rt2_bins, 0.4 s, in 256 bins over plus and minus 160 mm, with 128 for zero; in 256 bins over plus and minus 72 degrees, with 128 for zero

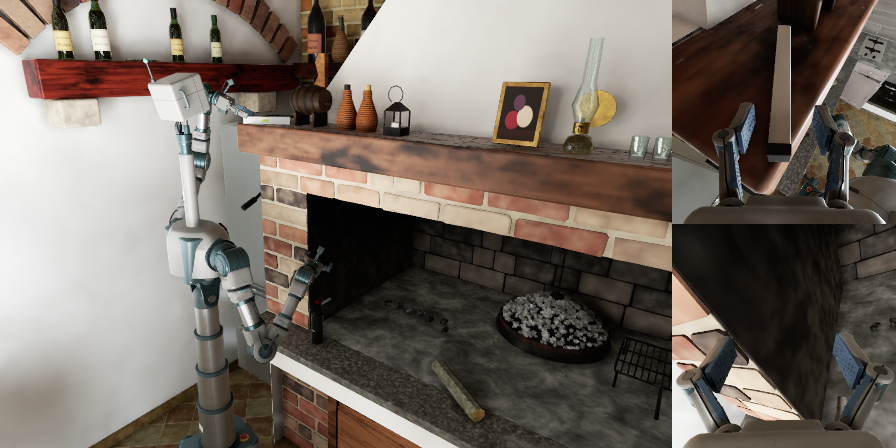R 459 -203 396, 82 57 -7, 51 -78 -37, 96. L 334 135 1006, 58 -69 -43, -76 -64 -1, 60. Base. Camera -681 -1623 1177, 62 72 -32, 76 -65 0

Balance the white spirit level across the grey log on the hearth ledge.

0 128 128 128 128 128 128 0 138 117 112 128 128 128 96 128 128 128
